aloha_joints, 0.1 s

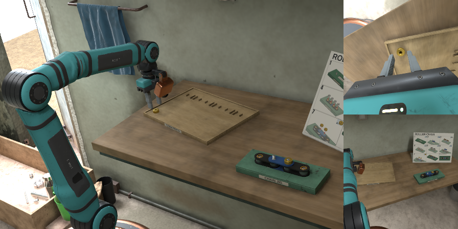R joints -14 -15 119 0 76 100, 478 103 912, 0 0 -100, 100 7 0, 35. Camera -495 -1451 1809, 49 74 -46, 78 -61 -14
[-0.241, -0.269, 2.084, 0.002, 1.329, 1.746, 0.32]

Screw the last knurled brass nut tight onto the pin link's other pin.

[-0.241, -0.268, 2.091, 0.002, 1.321, 1.746, 0.32]
